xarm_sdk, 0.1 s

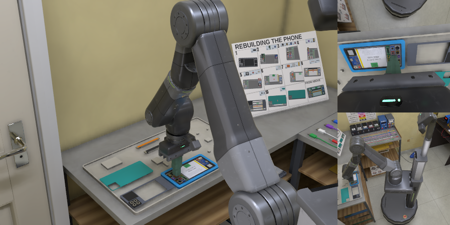R 512 37 29, 0 0 -100, -38 93 0, 0. Base. Camera -556 429 866, 83 -28 -48, -32 -95 1
arm.set_servo_cartesian([511.8, 37.0, 28.7, 180.0, 0.0, -157.9])
arm.set_gripper_position(0)
base.move(0.0, 0.0, 0.0)

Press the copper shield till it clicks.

arm.set_servo_cartesian([511.7, 36.2, 24.0, 180.0, 0.0, -157.9])
arm.set_gripper_position(2)
base.move(-0.1, 0.0, 0.0)
